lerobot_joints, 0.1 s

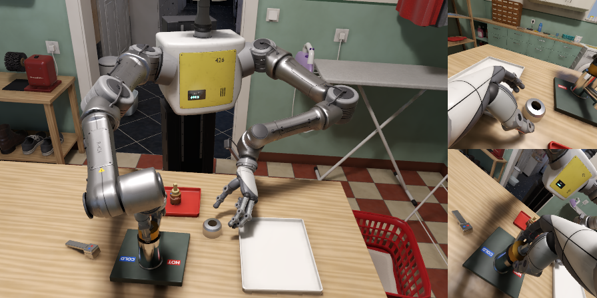R joints 89 45 -113 30 -42 114 18, 671 -346 136, -1 0 -100, -94 35 1, 42, tips 14 23 134, 26 80 135, 6 80 135, -11 46 60. L joints 75 35 -79 108 -154 58 -46, 598 -111 56, 13 -69 -71, -98 -18 0, 79, tips 11 -4 134, 25 -98 136, 7 -99 135, -11 -44 72. Torso joints 664. Base. Camera 1333 -454 773, -78 35 -52, 37 93 6
{"right_j1.pos": 88.8, "right_j2.pos": 45.4, "right_j3.pos": -112.5, "right_j4.pos": 30.4, "right_j5.pos": -41.7, "right_j6.pos": 113.7, "right_j7.pos": 18.4, "right_grip.pos": 40, "right_thumb_x.pos": 14.0, "right_thumb_y.pos": 22.5, "right_thumb_z.pos": 133.9, "right_index_x.pos": 25.8, "right_index_y.pos": 80.5, "right_index_z.pos": 135.5, "right_middle_x.pos": 6.2, "right_middle_y.pos": 80.2, "right_middle_z.pos": 135.3, "right_ring_x.pos": -10.7, "right_ring_y.pos": 46.3, "right_ring_z.pos": 60.4, "left_j1.pos": 75.3, "left_j2.pos": 35.0, "left_j3.pos": -78.9, "left_j4.pos": 108.2, "left_j5.pos": -154.4, "left_j6.pos": 57.8, "left_j7.pos": -46.3, "left_grip.pos": 76, "left_thumb_x.pos": 10.9, "left_thumb_y.pos": -3.5, "left_thumb_z.pos": 134.2, "left_index_x.pos": 25.5, "left_index_y.pos": -98.4, "left_index_z.pos": 135.5, "left_middle_x.pos": 6.6, "left_middle_y.pos": -98.5, "left_middle_z.pos": 135.1, "left_ring_x.pos": -10.8, "left_ring_y.pos": -43.8, "left_ring_z.pos": 71.6, "t1.pos": 664.1, "forward.pos": 0.0, "left.pos": 0.0, "turn_left.pos": 0.0}

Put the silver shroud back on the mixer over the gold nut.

{"right_j1.pos": 89.0, "right_j2.pos": 45.7, "right_j3.pos": -112.5, "right_j4.pos": 30.9, "right_j5.pos": -41.9, "right_j6.pos": 113.3, "right_j7.pos": 17.9, "right_grip.pos": 27, "right_thumb_x.pos": 14.0, "right_thumb_y.pos": 21.5, "right_thumb_z.pos": 133.9, "right_index_x.pos": 24.8, "right_index_y.pos": 80.5, "right_index_z.pos": 135.5, "right_middle_x.pos": 6.2, "right_middle_y.pos": 79.2, "right_middle_z.pos": 135.3, "right_ring_x.pos": -10.7, "right_ring_y.pos": 46.4, "right_ring_z.pos": 60.3, "left_j1.pos": 75.3, "left_j2.pos": 35.0, "left_j3.pos": -78.9, "left_j4.pos": 108.1, "left_j5.pos": -154.3, "left_j6.pos": 57.8, "left_j7.pos": -46.3, "left_grip.pos": 76, "left_thumb_x.pos": 11.0, "left_thumb_y.pos": -3.3, "left_thumb_z.pos": 134.2, "left_index_x.pos": 25.4, "left_index_y.pos": -98.6, "left_index_z.pos": 135.5, "left_middle_x.pos": 7.4, "left_middle_y.pos": -98.4, "left_middle_z.pos": 135.5, "left_ring_x.pos": -10.8, "left_ring_y.pos": -43.8, "left_ring_z.pos": 71.8, "t1.pos": 664.1, "forward.pos": 0.1, "left.pos": -0.1, "turn_left.pos": 0.0}
